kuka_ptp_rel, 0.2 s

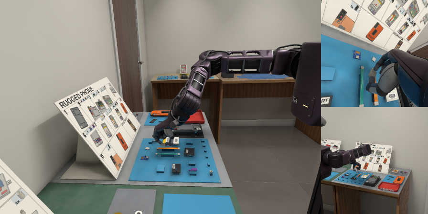R joints 92 14 -114 92 54 -78 114, 550 -12 45, 0 0 -100, 91 -42 0, 8, tips 14 23 91, 15 53 92, 5 36 58, -8 35 51, -18 34 47. Torso joints 617. Base. Camera 432 606 411, 18 -93 -32, -98 -18 -4

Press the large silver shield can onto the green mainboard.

PTP_REL {A1 -0.13, A2 1.47, A3 0.26, A4 0.44, A5 0.84, A6 -2.64, A7 3.21}
GRIP(5.4)
